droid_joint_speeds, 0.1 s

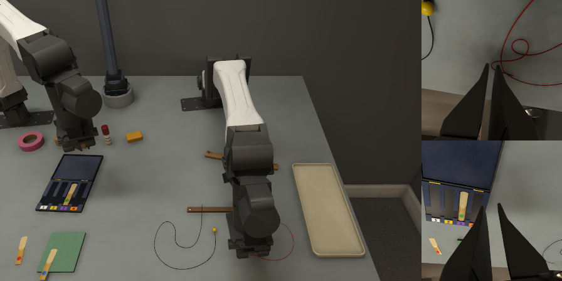R joints 42 22 83 70 93 29, 318 -52 100, 12 3 -99, -23 97 0, 14. L joints 2 60 36 67 91 -2, 588 287 20, 29 0 -96, 6 100 2, 8. Camera 932 160 656, -72 11 -68, 16 99 0

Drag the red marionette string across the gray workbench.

[0.00, 0.00, 0.00, 0.00, 0.00, 0.00, 0.81, 0.00, 0.01, 0.00, -0.01, 0.00, 0.00, 0.89]
